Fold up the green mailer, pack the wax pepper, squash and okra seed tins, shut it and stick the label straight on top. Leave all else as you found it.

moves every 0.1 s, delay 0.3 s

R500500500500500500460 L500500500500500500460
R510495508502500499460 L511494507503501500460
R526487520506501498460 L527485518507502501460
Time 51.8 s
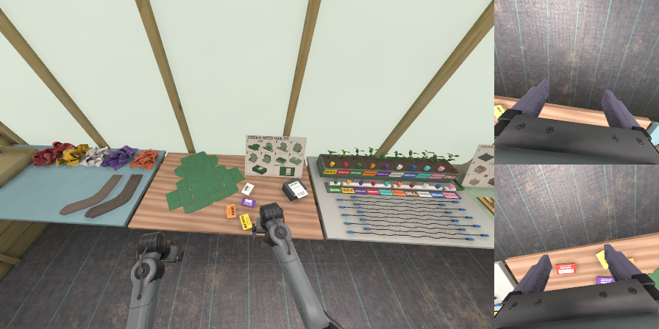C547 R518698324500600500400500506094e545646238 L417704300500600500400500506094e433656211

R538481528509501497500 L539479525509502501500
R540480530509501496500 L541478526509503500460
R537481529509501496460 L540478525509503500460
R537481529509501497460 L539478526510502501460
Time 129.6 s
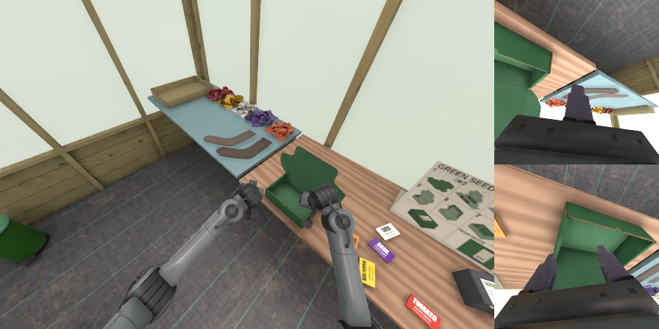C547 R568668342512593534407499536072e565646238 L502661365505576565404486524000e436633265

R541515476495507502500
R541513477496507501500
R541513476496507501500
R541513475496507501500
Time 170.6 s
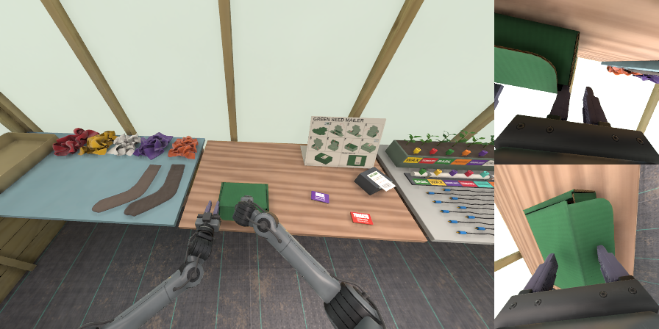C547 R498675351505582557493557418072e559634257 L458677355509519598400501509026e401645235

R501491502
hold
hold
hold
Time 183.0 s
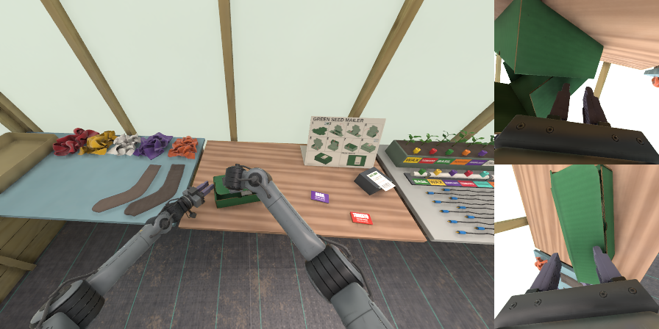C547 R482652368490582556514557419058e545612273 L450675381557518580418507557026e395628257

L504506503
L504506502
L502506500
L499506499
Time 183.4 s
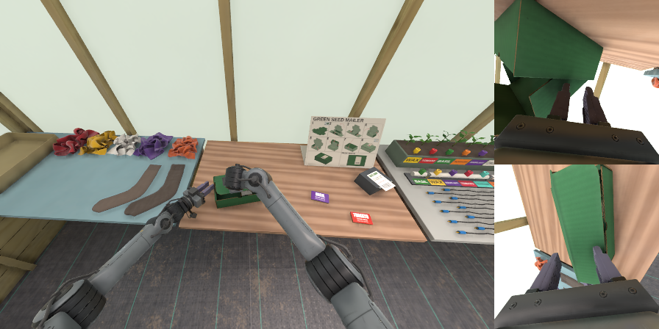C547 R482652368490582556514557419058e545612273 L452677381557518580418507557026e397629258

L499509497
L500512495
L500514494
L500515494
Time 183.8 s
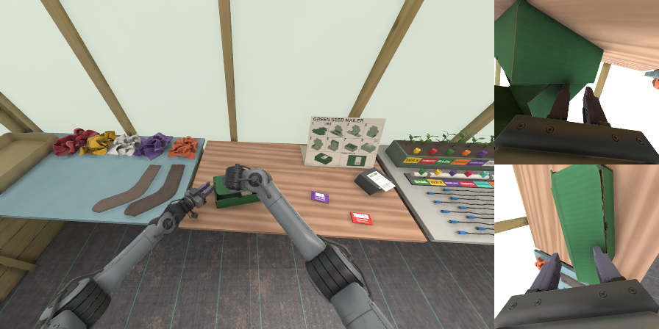C547 R482652368490582556514557419058e545612273 L452677382557517580418507557026e398630258

hold
hold
R500507500500499500500
R500512502
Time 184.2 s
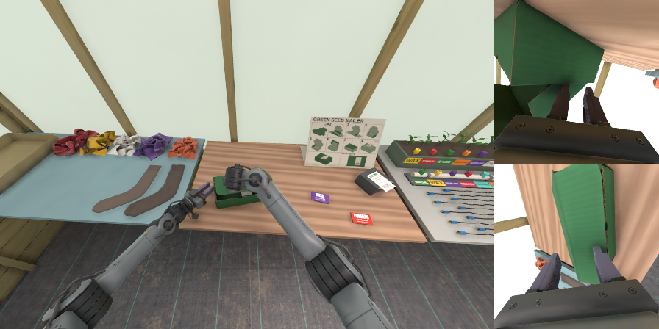C547 R482652368490582556514557419058e546613273 L451677381558515580418508557026e399630258

R500515504
R500515505
R499516505
R499517505
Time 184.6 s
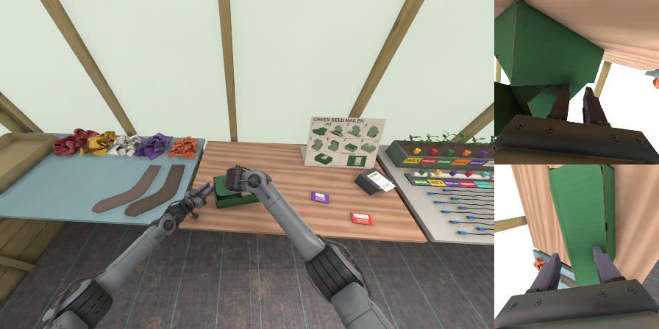C547 R482656370489582556515557419058e545612273 L451677381558515580418508557026e399630258

R499516506
R499515507
R499515506 L501515494
R500515504
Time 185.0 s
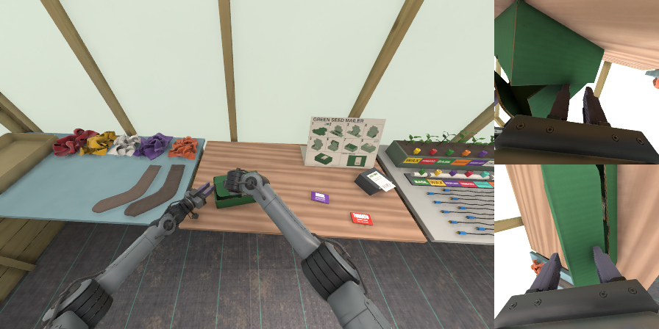C547 R481663373489582556515557419058e542610273 L451677381557515581418508557026e399630258

R500509502
hold
R501501500
hold
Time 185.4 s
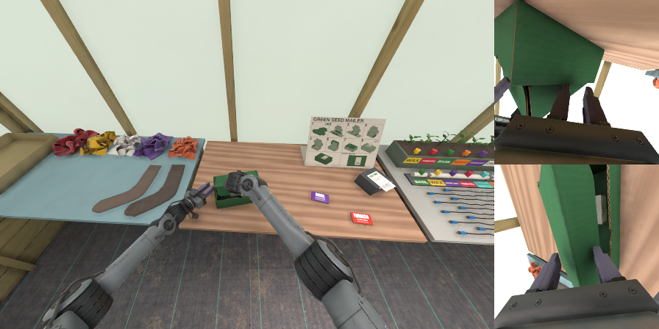C547 R481668375489582556515557419059e538608274 L452677381557515581418508557026e399630258

hold
R501506496501499500491
R502511494
R502514493
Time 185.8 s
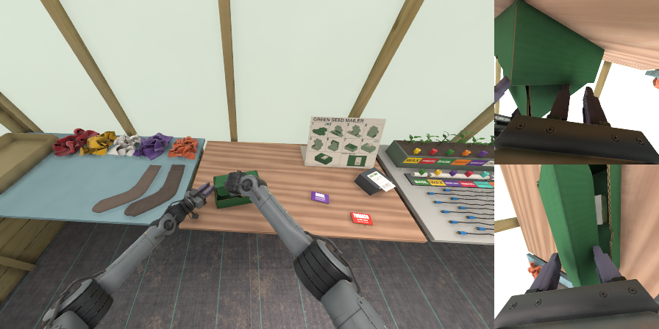C547 R481669375489582556515557419058e538608274 L452677381557515581418508557026e399630258

R503514492
R504510488
R505507484500500500506
R505512484
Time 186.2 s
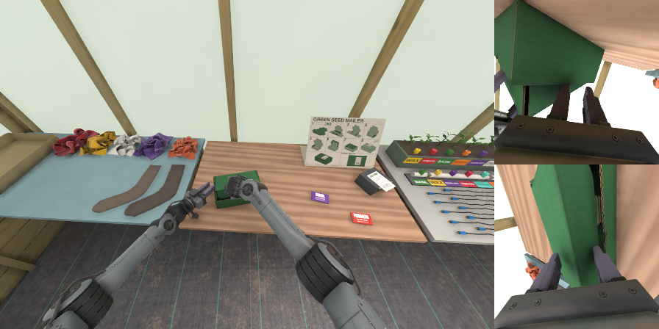C547 R481673373489582556516558420050e540612272 L452677381557515581418508557026e399630258

R504518487
R503520491
R502520494
R502518496
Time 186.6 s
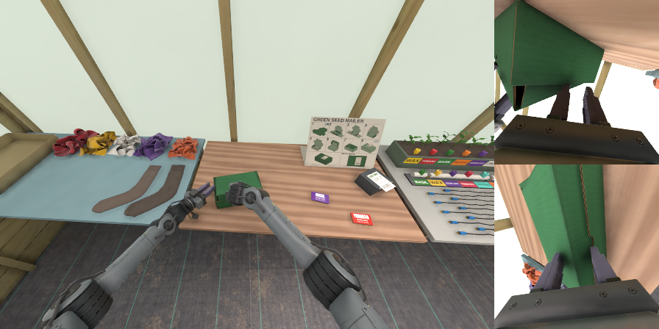C547 R482678368488582557516558420056e545618270 L452677381558515580418508557026e399630258

R501514497
R501509497
hold
hold
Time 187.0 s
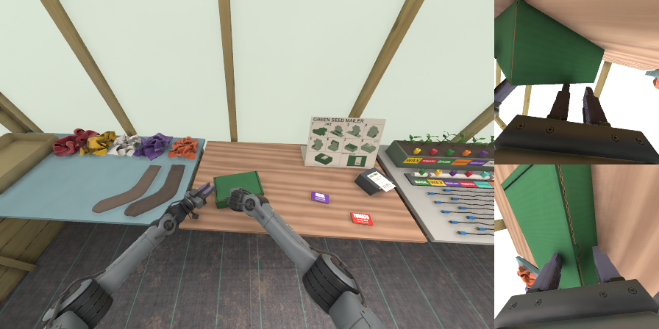C547 R483685367488581557516558420057e544619268 L452677381558515580418508557026e399630258

R503489494 L500509495
R507476491499502499469 L499502496
R521474492502504500500 L498492495
R535480494505504501500 L496482495498500502474
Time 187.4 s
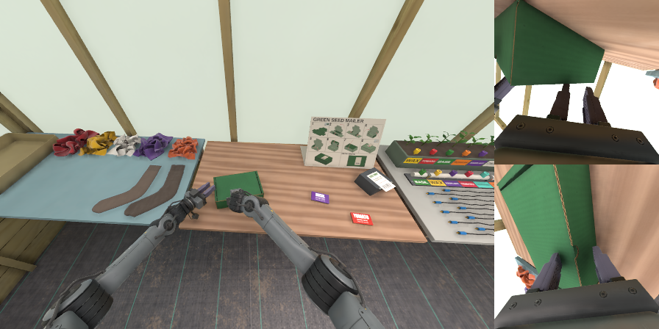C547 R484682366489582557516558420056e546620268 L451677381557516580418508557026e399630258

R546485495507505501500 L495477497496499503500
R550487495508506500500 L498479499494498504500e480485499
R552489495508506501500 L502484503491497506500
R552489495508506501500 L505490505488495508500
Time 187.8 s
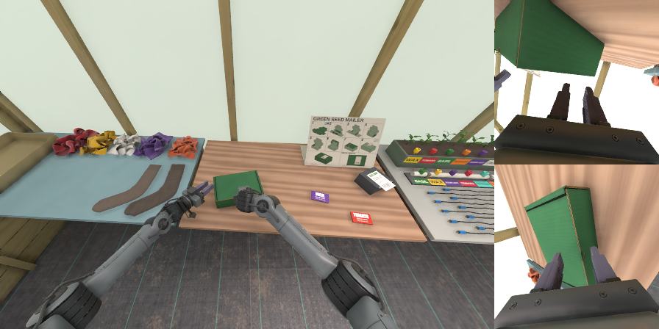C547 R497673363492577563510563423035e563625265 L450671380556521580417508556026e391627256

R553490496508506501500 L507490507486495509500
R552493496508504501500 L506491507486495509500
R551498497509501501500 L506490507486495509500
R551502497511498501500 L506491506486495509500
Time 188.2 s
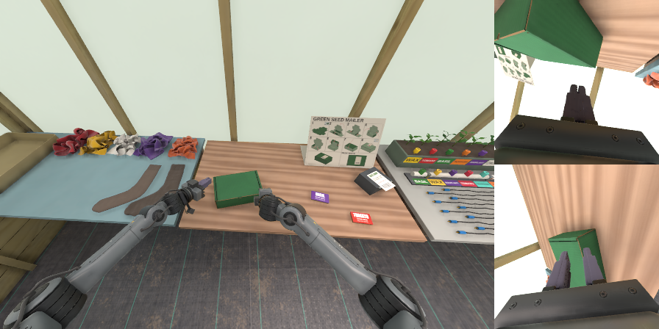C547 R523668361498568573502573432026e584627257 L452664382546543578413507548000e388620260

R551505497511496501500 L506491506486495509500
R551507498511495502500 L506491505486495509500
R551507498512495502500 L506490505487494509500
R551507497512495502500 L505491505487495508500
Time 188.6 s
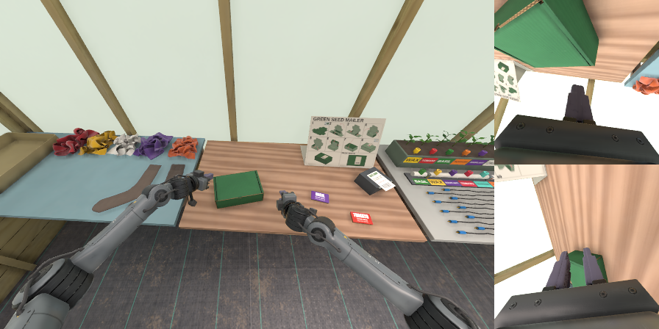C547 R543669359495557582503582443026e605622247 L454661384534562570409504541000e393613269

R551507497511496501500 L503494503492497505500
R551507498511496501500
R549508496512495502500 L499501499499500501500
R550508496512495502500 L499501499
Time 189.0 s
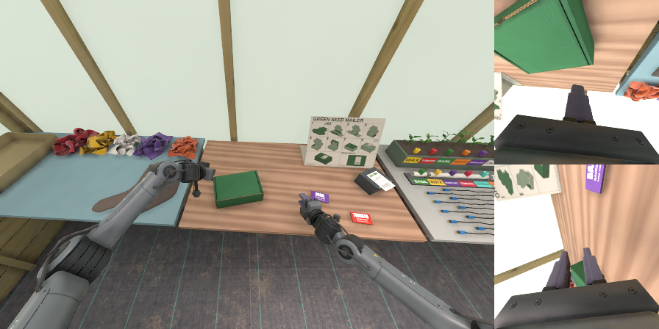C547 R566672358488542590504591458026e617619235 L456657386522576561406500534000e403606278

R551506497512496502500
R551506498511496502500
R550507497511496502500
R546506497511496502500
